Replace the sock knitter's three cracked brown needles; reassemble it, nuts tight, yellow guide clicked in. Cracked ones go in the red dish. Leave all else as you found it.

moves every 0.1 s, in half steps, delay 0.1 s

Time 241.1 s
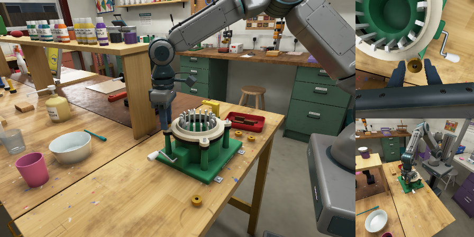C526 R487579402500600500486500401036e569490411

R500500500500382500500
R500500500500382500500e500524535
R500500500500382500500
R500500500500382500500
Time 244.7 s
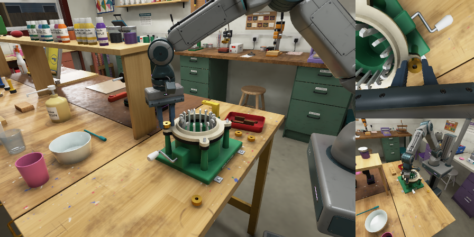C526 R487579402499600500407499464026e568486401

R500502500500622500500
R500502500502622499500e493494470
R500502500501622497500
R500500500499596498500
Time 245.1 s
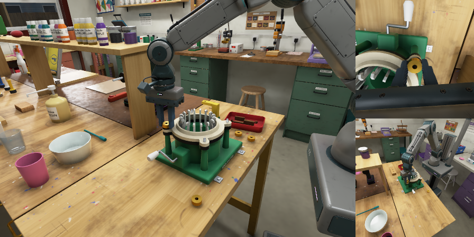C526 R487579402499600500417499555026e567485395

R500500500500550500500
hold
R500500500500502500500
hold
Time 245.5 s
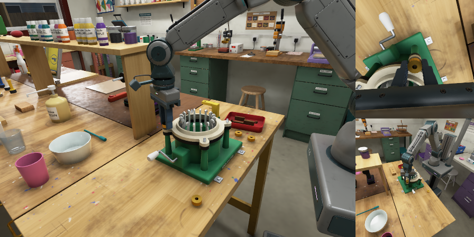C526 R487579402499600500448500585026e566484392

hold
R500500500500500500510
hold
hold
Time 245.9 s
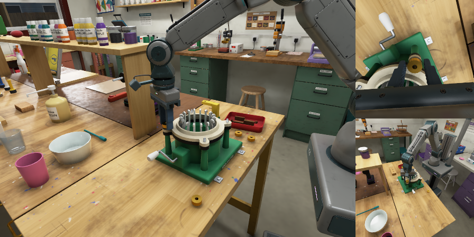C526 R487579402499600500448500586036e566484392

hold
R500500500500492500500
R500500500500450500500
R500500500500404500500
R501500502500378500500
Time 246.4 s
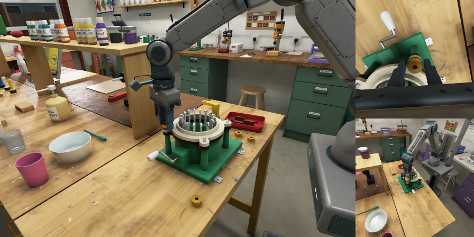C526 R487579402499600500438500579036e566484392

R501500502500374500500e506508539
R500500500500372500500
R500500500500372500500
R500500500500372500500
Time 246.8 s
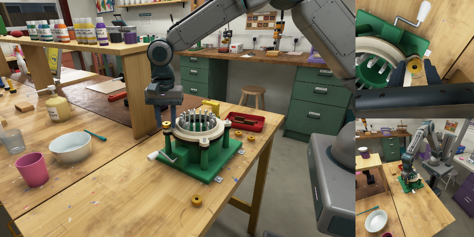C526 R487579402500600500400500504036e567486399

R500500500500372500500
R501500502499372498500e504516540
R500500500499374498500
R500500500500374500500
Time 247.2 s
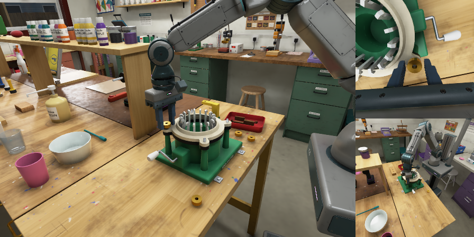C526 R487579402500600500434500425036e568488406

R500500500500372500500e504520540
R502500499500372500500
R501500502500372500500
R500500500500372500500
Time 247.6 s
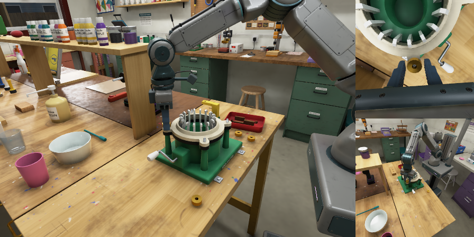C526 R487580402500600501517501401036e569492414

R499500498500372500500e502528539
R500500500500374500500
R501500502500374500500
R500500500500372500500
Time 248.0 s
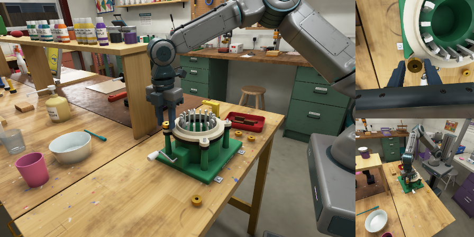C526 R487580402500600501581501442036e570497421

R499500498500372500500e498534536
R500502500500372500500
R500502500500372500500
R500500500500372500500e497536528
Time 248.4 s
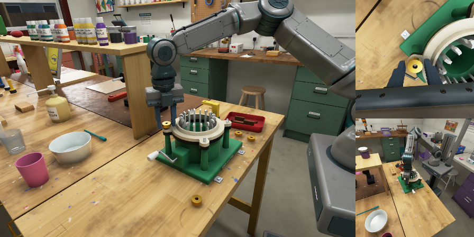C526 R487580402500600501593500537036e569503428

R499500498500378500500
R501500502500406500500
R500500500500438500464
R500500500500468500500
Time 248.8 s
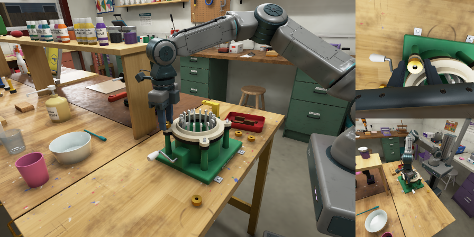C526 R487580402500600501537499593036e569509432

R500500500
hold
R500500500500508500500
R500500500500548500500e499492494
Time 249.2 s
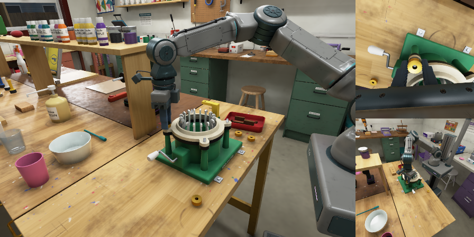C526 R487580402500600501523500597026e569510433

R500500500500590500500
R502500499500616500500
R502500499500620500500e500468476
R502500499500620500500
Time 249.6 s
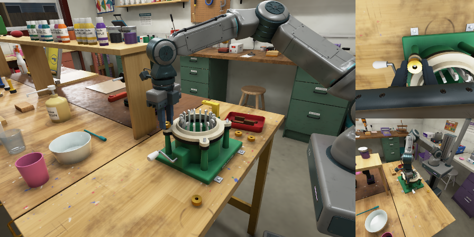C526 R487580402500600501560500580026e569506430

R500500500500620500500
R500500500500622500500
R500500500500622500500e500474470
R499500498500620500500
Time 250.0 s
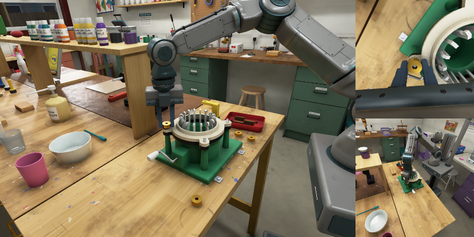C526 R487580402500600501600500498026e569500424

R499500498500620500500
R499500498500620500500
R500500500500622500500e498478470
R500500500500622500500
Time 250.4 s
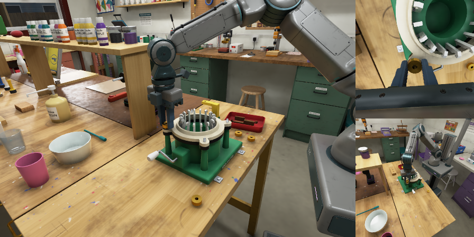C526 R487580402500600501565501424026e569494418

R500500500500620500500
R498500501500620500500
R498500501500620500500e496486467
R498500501500622500500
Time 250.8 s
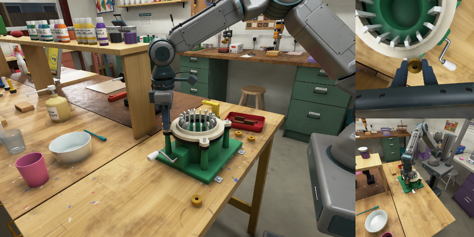C526 R487580402500600501487501401026e569490411

R498500501500622500500
R498500501500620500500
R498500501500620500500e496490471
R499500503500622500500
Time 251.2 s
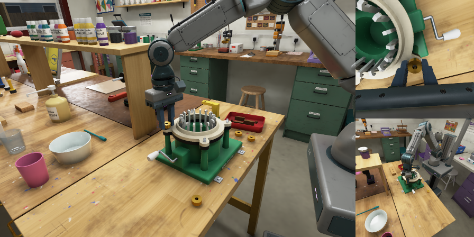C526 R487580402500600500417500444026e568487404

R499500503500622500500
R501500502500620500500
R501500502500616500500
R501500502502598499500e495496478
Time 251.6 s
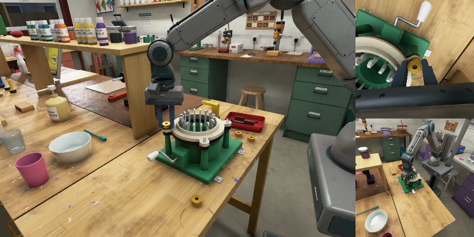C526 R487580402499600500403499525026e567485397

R501500502502572499500
R501500502500542500500
hold
R501500502500508500500
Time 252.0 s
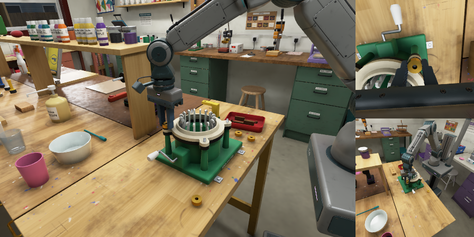C526 R487580402499600500427499569026e567485394

hold
hold
R500500500500504500512
hold
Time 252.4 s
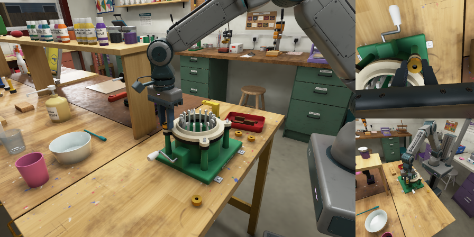C526 R487580402499600500428499570026e567485394

hold
hold
R500490500
R500470500
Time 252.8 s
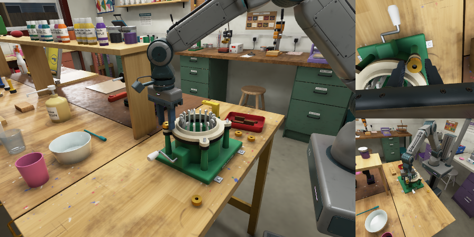C526 R487580402499600500430499571038e567485394

R502448495500492500500
R506428484500474500500
R512440468500446500500
R521476449500414500500
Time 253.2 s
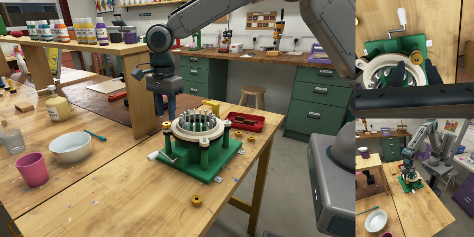C526 R488568400499600500422499562038e570482393

R528514435499390498500
R529530431499380498500e511494506
R529536431500378500500e508496509
R530538430500378500500e504498509
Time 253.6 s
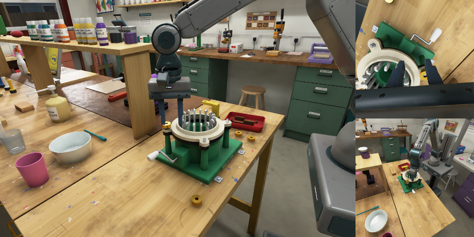C526 R493571387500600500400500491038e574479392

R530536428500378500503e501502508
R528536429500378500500e495506509
R529536431500378500500e491508510
R530536430499378498500e488512512
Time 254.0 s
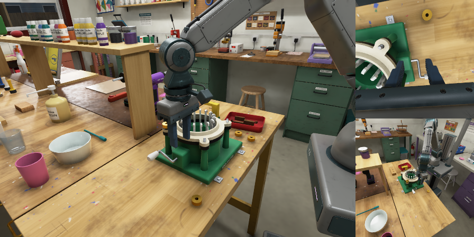C526 R499578373500600501441500419041e574479394

R530536430499378498500e483516512
R528536429500378500500e479520511
R526550434498388501500
R523572444498404501500
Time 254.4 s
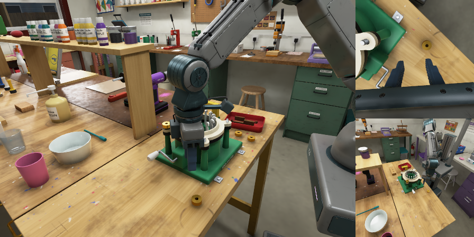C526 R504586359500600501522501403041e571482396

R518580462499432498500
R510570478500464500500
R503546492500488500500
hold
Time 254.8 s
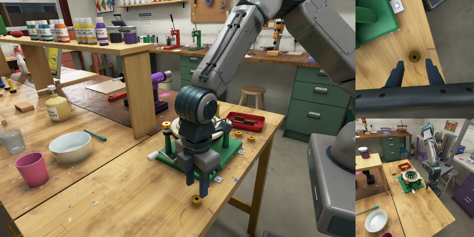C526 R507599352500600501559501419041e563489397

hold
hold
hold
R499518503
R499534503
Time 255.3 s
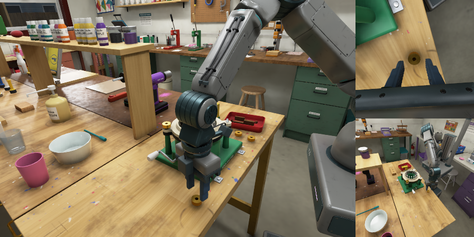C526 R507602352500600501559501420041e561490397

R500544500
R500538500
R500524500
hold
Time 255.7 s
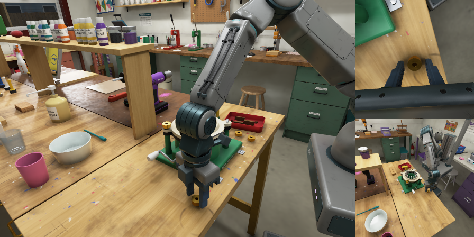C526 R507609352500600501559501420041e558494396

R500500500
R501498502500500500460
hold
R500500500
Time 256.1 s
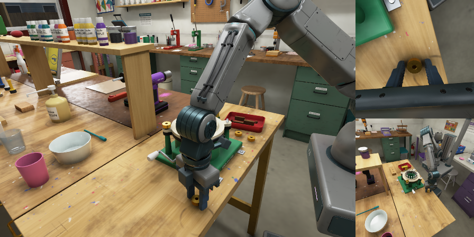C526 R507611352500600501559501420026e557494396

hold
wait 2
R500478500e510492509
R500452500500498500500e523480512
R500416504500486500500e542464516
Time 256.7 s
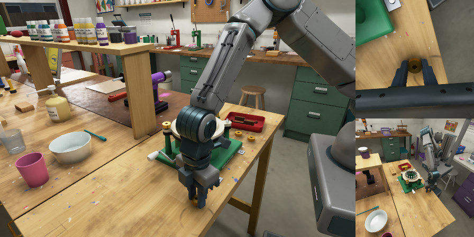C526 R507610352500600501559500420026e557494396

R503392512500468500500e553458522
R505392522500432500500e556466539
R509410531500400500500e547482552
R510440537500380500500e532502563
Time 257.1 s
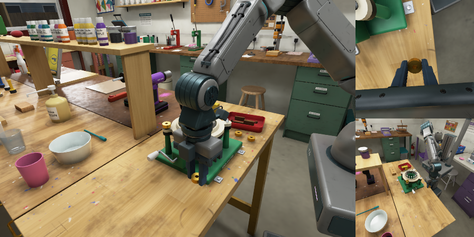C526 R508590354499600501577501436026e567487401

R511462539500376500500e523516567
R511476539500374500500e516526567
R512478538500374500500e514532566
R512476538500374500500e514536566
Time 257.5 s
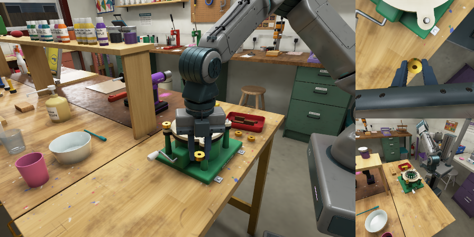C526 R510581362499600501599500515026e573489414

R511476539502374499500e512540562
R510476537500374500500e511542561
R510476537500374500500e512544558
R511476539500374500500e511546556
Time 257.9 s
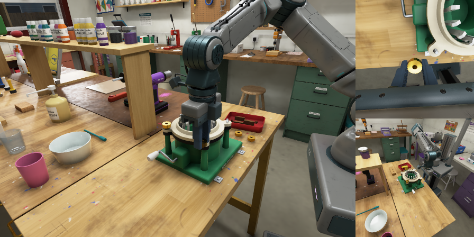C526 R512577369500600501561499580026e576496427

R511478539500376500500e510550552
R511482535500380500500e507550547
R510492533502392499500e506548539
R507514521502426499500
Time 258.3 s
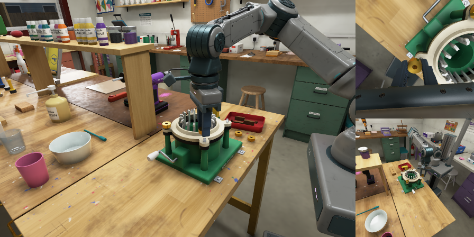C526 R515572377500600500469500595026e578506438

R503532512500460500500
R502526504
R501510502500496500500
hold
